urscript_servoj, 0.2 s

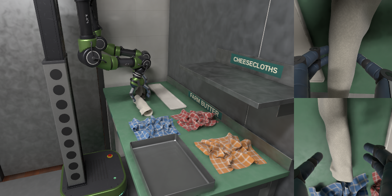R joints -17 -7 91 8 -109 17, 374 -126 881, 22 0 -97, 97 1 22, 81, tips 0 -50 145, 12 49 147, -12 49 147. L joints -9 8 71 -3 -110 -6, 454 167 865, 13 -3 -99, -96 25 -13, 48, tips 0 32 145, 12 -33 147, -12 -33 147. Torso joints 827. Base. Camera 36 -1312 1393, 28 88 -39, 95 -31 -1
servoj([-0.2958, -0.1308, 1.5854, 0.1370, -1.9047, 0.3025]) # right
rq_move(91) # right
set_thumb([0.000, -0.050, 0.145]) # right
set_index([0.012, 0.049, 0.147]) # right
set_middle([-0.012, 0.049, 0.147]) # right
servoj([-0.1556, 0.1356, 1.2317, -0.0603, -1.9260, -0.1088]) # left
rq_move(158) # left
set_thumb([0.000, 0.032, 0.145]) # left
set_index([0.012, -0.033, 0.147]) # left
set_middle([-0.012, -0.033, 0.147]) # left
set_torso([0.827])
set_base([0.000, 0.000, 0.0000])

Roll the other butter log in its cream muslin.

servoj([-0.2961, -0.1317, 1.5863, 0.1370, -1.9045, 0.3028]) # right
rq_move(89) # right
set_thumb([0.000, -0.049, 0.145]) # right
servoj([-0.1487, 0.0518, 1.3919, -0.0398, -1.9571, -0.0716]) # left
rq_move(188) # left
set_thumb([0.000, 0.012, 0.139]) # left
set_index([0.012, -0.016, 0.143]) # left
set_middle([-0.012, -0.017, 0.143]) # left
set_base([0.000, 0.000, -0.0001])
